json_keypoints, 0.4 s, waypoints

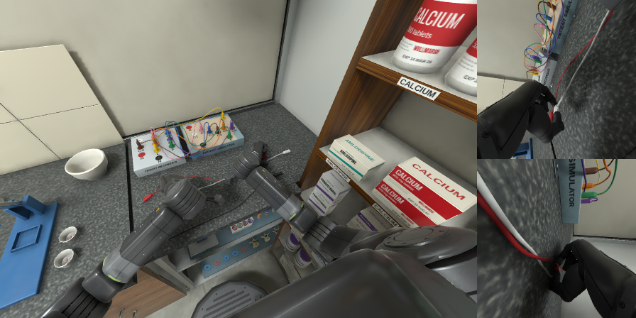R 505 -328 1, 0 -75 -67, 100 -6 7, 4, tips 16 33 105, 18 61 107, 6 44 73, -10 40 65, -21 39 58. L 440 62 32, 17 48 -86, -98 21 -7, 2, tips 18 -34 106, 19 -58 108, 6 -45 63, -11 -43 56, -22 -42 51. Base. Camera 65 -30 572, 62 -25 -74, -37 -93 0
{"right": {"points": [505.3, -238.1, 81.3, 493.5, -326.9, 0.6, 517.2, -328.4, 2.3], "thumb": [16.3, 33.4, 104.9], "index": [18.5, 60.8, 106.7], "middle": [6.2, 43.6, 73.0], "ring": [-9.9, 40.5, 64.9], "little": [-21.2, 39.1, 58.4]}, "left": {"points": [419.8, 4.5, 135.7, 428.8, 64.0, 31.3, 450.6, 59.4, 33.0], "thumb": [17.5, -33.9, 106.2], "index": [18.5, -57.5, 107.9], "middle": [6.5, -45.0, 63.2], "ring": [-10.5, -43.1, 56.2], "little": [-22.1, -42.1, 51.1]}, "base": [0.0, 0.0, 0.000]}

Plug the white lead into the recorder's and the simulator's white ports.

{"right": {"points": [506.5, -238.4, 80.5, 495.0, -327.2, 0.0, 515.0, -328.8, 1.4], "thumb": [18.3, 41.6, 102.0], "index": [19.2, 51.8, 103.3], "middle": [6.3, 43.8, 70.0], "ring": [-9.9, 40.4, 62.1], "little": [-20.8, 39.6, 56.3]}, "left": {"points": [419.6, 4.3, 135.5, 429.8, 63.6, 31.2, 449.3, 59.5, 32.7], "thumb": [18.1, -37.9, 103.2], "index": [19.3, -52.8, 105.9], "middle": [6.5, -44.5, 63.5], "ring": [-10.3, -42.7, 56.4], "little": [-21.4, -41.1, 51.7]}, "base": [0.1, 0.0, 0.000]}
